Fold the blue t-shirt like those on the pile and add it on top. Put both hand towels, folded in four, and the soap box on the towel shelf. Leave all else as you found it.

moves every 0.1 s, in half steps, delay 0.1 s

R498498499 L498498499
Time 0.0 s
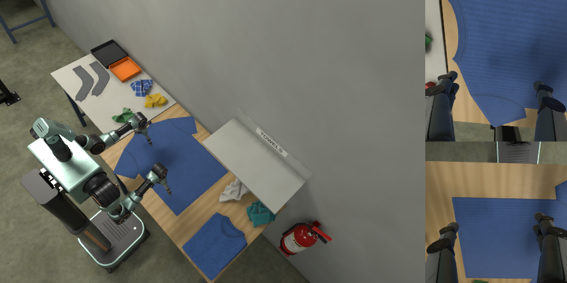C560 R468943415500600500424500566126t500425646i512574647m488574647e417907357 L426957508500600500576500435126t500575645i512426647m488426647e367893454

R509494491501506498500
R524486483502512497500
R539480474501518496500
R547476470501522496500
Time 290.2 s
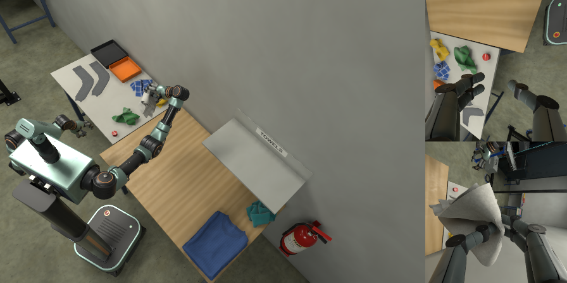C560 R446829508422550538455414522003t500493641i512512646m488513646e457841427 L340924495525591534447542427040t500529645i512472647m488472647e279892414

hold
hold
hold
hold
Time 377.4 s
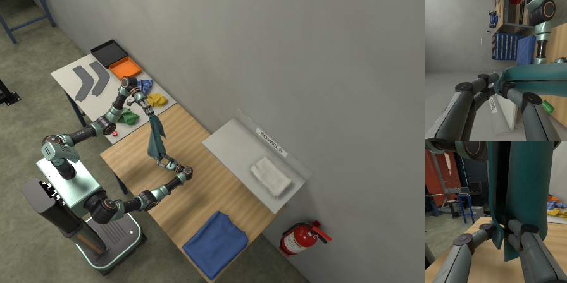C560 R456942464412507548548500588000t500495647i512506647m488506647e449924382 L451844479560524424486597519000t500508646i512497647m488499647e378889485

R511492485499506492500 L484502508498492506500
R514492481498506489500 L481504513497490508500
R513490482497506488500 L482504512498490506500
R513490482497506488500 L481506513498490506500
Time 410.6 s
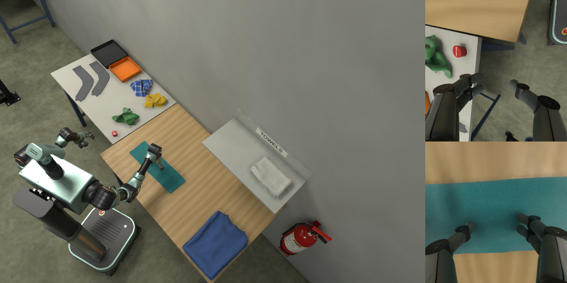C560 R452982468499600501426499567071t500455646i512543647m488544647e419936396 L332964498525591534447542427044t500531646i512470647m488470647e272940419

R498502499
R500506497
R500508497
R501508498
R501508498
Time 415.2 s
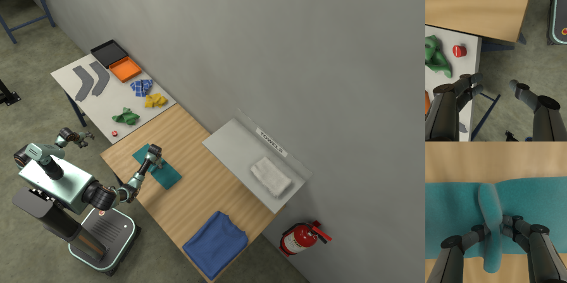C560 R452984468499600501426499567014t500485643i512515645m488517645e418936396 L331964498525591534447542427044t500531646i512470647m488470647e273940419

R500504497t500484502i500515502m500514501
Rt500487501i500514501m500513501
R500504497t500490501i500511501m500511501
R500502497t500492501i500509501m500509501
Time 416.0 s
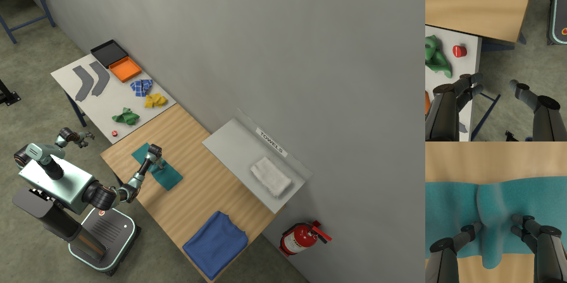C560 R452984468499600501426499567048t500467646i512532647m488532647e418936396 L331964498525591534447542427044t500531646i512470647m488470647e273940419

Rt500527488i500476492m500476492
Rt500512496i500487497m500486497
R498500499t500505500i500494500m500493500
R498502499t500500502i500498501m500497501
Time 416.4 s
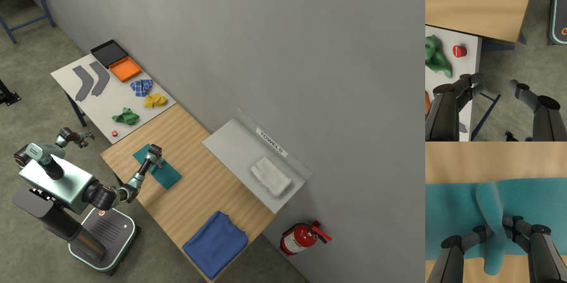C560 R452984468499600501426499567007t500490639i512514642m488514643e418936396 L332964498525591534447542427044t500531646i512470647m488470647e272940419

Rt500498503i500499502m500499501
R501504498t500497502i500500501m500500501
Rt500497502i500501501m500500501
Rt500495502i500503501m500502501
R500504497t500492502i500507501m500507501
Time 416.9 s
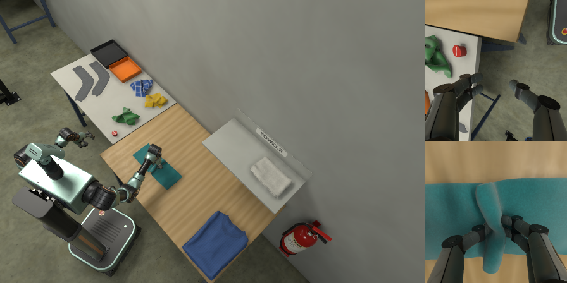C560 R452984468499600501426499567010t500487642i512514645m488514645e418936396 L331964498525591534447542427044t500531646i512470647m488470647e273940419

Rt500489503i500509502m500509502
R500504497t500490503i500509502m500510502
Rt500491503i500508502m500509502
R500504497t500493501i500508501m500508501
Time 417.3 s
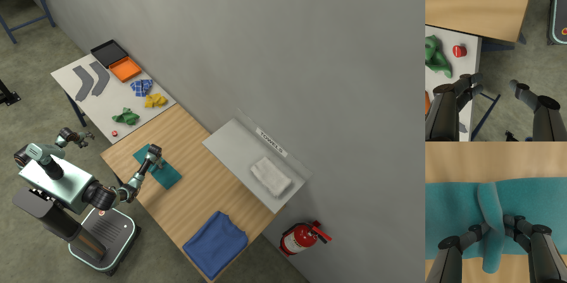C560 R452984468499600501426499567023t500479644i512519646m488519646e418936396 L331964498525591534447542427044t500531646i512470647m488470647e273940419

R500504497t500493501i500507501m500507501
Rt500498501i500503501m500502501
Rt500510498i500493499m500493499
R500504497t500522492i500483495m500483495
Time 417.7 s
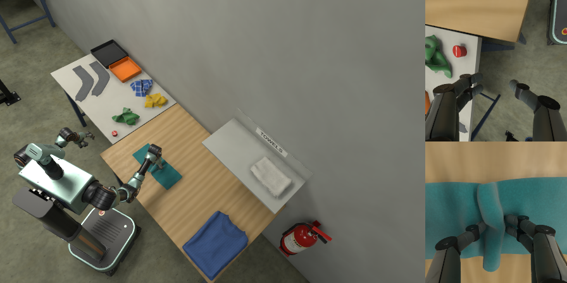C560 R452984468499600501426499567033t500474645i512525646m488525646e418936396 L331964498525591534447542427044t500531646i512470647m488470647e273940419

Rt500532485i500475491m500475491
R500502497t500526487i500478492m500478492
Rt500517492i500486495m500485495
R500502497t500511496i500490498m500490498
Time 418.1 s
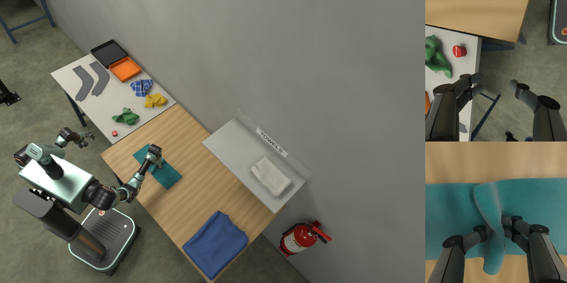C560 R452984468499600501426499567006t500490641i512512643m488513644e418936396 L332964498525591534447542427044t500531646i512470647m488470647e273940419

Rt500506499i500495499m500494499
Rt500503500i500497500m500497500
Rt500501500i500498500m500498500
Rt500501500i500499500m500499500
Rt500499501i500500501
Rt500495503i500501502m500500502
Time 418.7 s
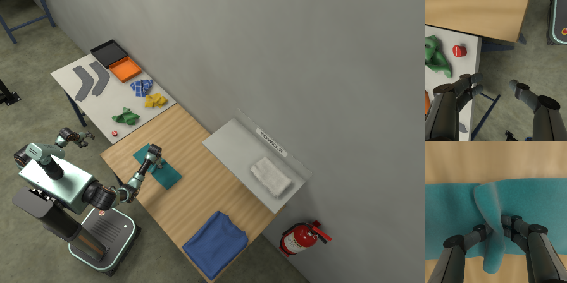C560 R452984468499600501426499567010t500487644i512514646m488514645e418936396 L331964498525591534447542427044t500531646i512470647m488470647e273940419

Rt500506498i500495499m500495499
Rt500518492i500486495m500486495
Rt500524488i500482492m500482492
R500502497t500524487i500481491m500481491
Rt500527484i500478489m500477489
R500504497t500527483i500477489
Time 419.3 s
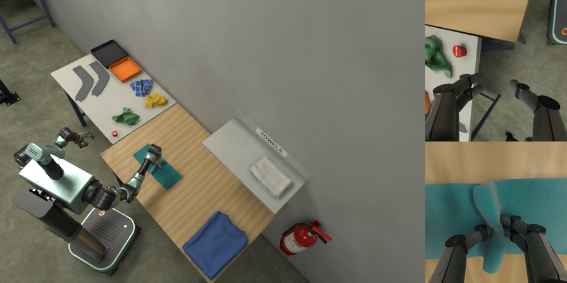C560 R452984468499600501426499567005t500490643i512512645m488512645e418936396 L331964498525591534447542427044t500531646i512470647m488470647e273940419

Rt500527483m500477489
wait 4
R501494498
R501486498
R503478500
R501472498m500477489
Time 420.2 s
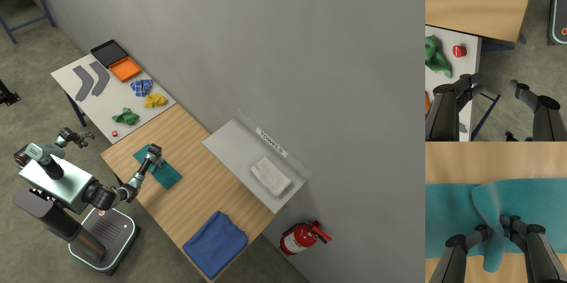C560 R452983468499600501426499567004t500490643i512511645m488511645e418936396 L332964498525591534447542427044t500531646i512470647m488470647e273940419

R501466498
R500464500
R502466501
R502470501
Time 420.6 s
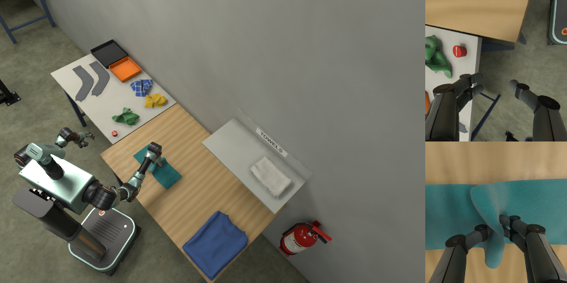C560 R452977468499600501426499567004t500490643i512511645m488511645e419935397 L332964498525591534447542427044t500531646i512470647m488470647e272940419

R503474500
R501478498
R501486498
hold
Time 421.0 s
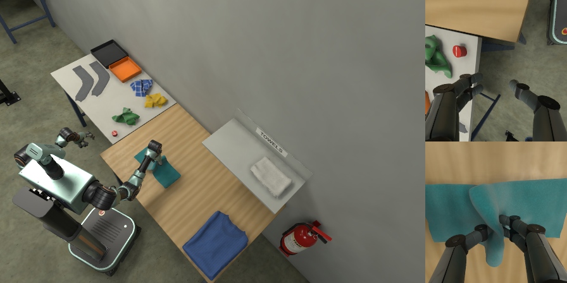C560 R452971469499600501426499567004t500490643i512511645m488511645e420935399 L332964498525591534447542427044t500531646i512470647m488470647e272940419

hold
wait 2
R500496497 L500496497
R498488499e499488502 L500488497e502490501
R498476499e499476502 L498476499e502478501
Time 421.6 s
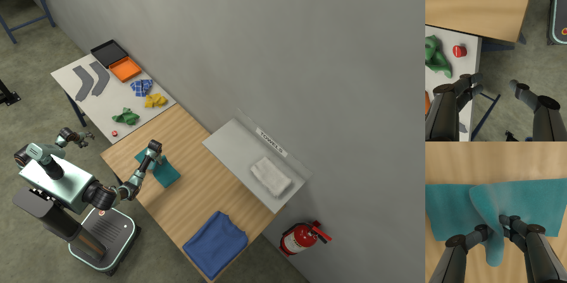C560 R452971469499600501426499567004t500490643i512511645m488511645e420934399 L332964498525591534447542427044t500531646i512470647m488470647e272940419

R498464499e499464502 L498464499e502464501
R500456497e500458503 L500456497e503460502
R500446497e502456504 L500446497e503458507
R500446497e502456504 L501446498e501458508
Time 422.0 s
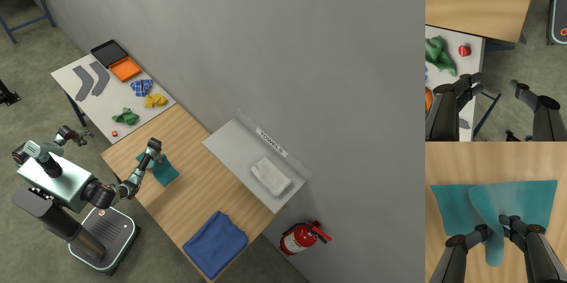C560 R452964469499600501426499567004t500490643i512511645m488511645e420928399 L331957498525591534447542427044t500531646i512470647m488470647e272934419

R501452498e500456503 L498454499e502458504
R501456498e500456503 L500458497e502458501
R500456497e500458503 L500458497e502460501
R500456497e499458502 L500458497e502460501
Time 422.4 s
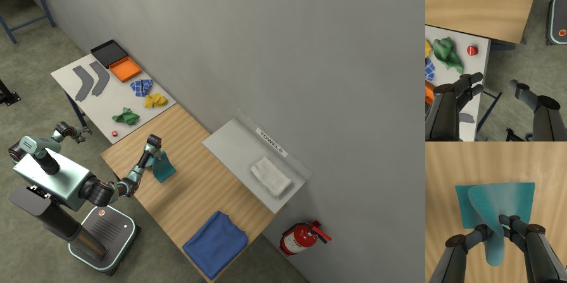C560 R452954469499600501426499567004t500490643i512511645m488511645e420919399 L332947498525591534447542427044t500531646i512470647m488470647e272925420

R500458497e499458502 L500458497e502460501
R500460497e499458502 L500458497e503460500
R500456497e500456503 L500456497e502458501
R500458497e500458503 L498458499e502458501
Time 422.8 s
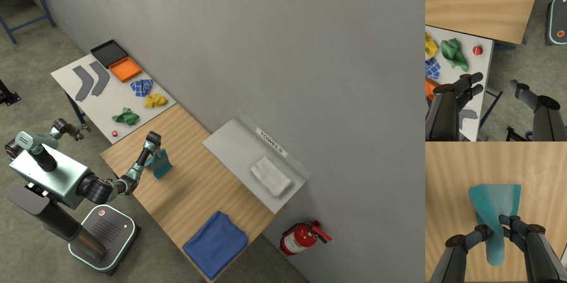C560 R452945469499600501426499567004t500490643i512511645m488511645e420910399 L332938498525591534447542427044t500531646i512470647m488470647e272916420

R500456500e500456503 L498456499e502458501
R498458499e500456503 L500458497e503458500
R500456497e499456502 L500458497e503458500
R500454497e499456502 L500454497e503456502
